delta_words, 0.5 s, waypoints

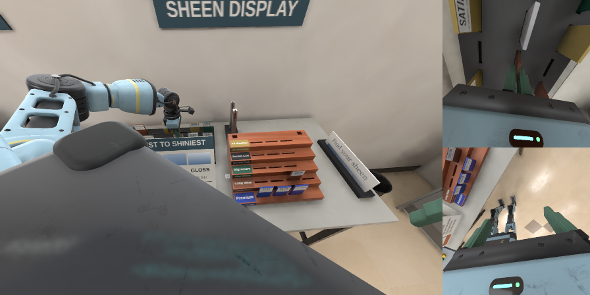R 363 245 43, 0 100 0, 84 0 -54, 110. L -218 514 557, 0 100 0, 8 0 -100, 6. Base. Head 33 47. Camera 590, 0 73 68, 100 0 0

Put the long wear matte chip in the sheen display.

R right 0 L right 2 up 40 near 1 tipaway 0 close 5 B500500500
